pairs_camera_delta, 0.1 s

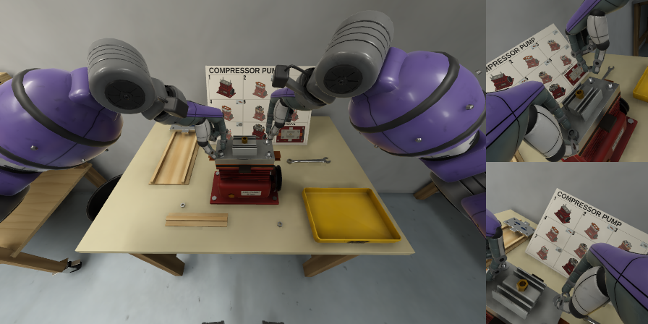R 68 -75 405, -21 67 71, -10 -74 67, 1, tips 15 36 124, 16 58 125, 7 45 62, -10 43 56. L -60 -31 395, 18 73 66, -49 64 -59, 10, tips 15 -29 124, 15 -64 125, 6 -44 74, -10 -40 66. Base. Head 0 48. Camera 475, 0 -67 -74

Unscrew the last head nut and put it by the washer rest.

R: position x=+0 y=+0 z=+0 grip=-1 thumb thumb_x=+3 thumb_y=+15 thumb_z=-5 index index_x=+2 index_y=-12 index_z=-4 middle middle_x=+0 middle_y=+0 middle_z=+0 ring ring_x=+0 ring_y=+1 ring_z=+0 | L: position x=+2 y=+2 z=+1 rotation rx=+0.2 ry=+1.0 rz=+0.7 grip=+1 thumb thumb_x=+0 thumb_y=+0 thumb_z=+0 index index_x=+0 index_y=-1 index_z=+0 middle middle_x=+0 middle_y=+0 middle_z=+0 ring ring_x=+0 ring_y=+0 ring_z=+0 | base forward=+0 left=+0 turn_left=+0.0
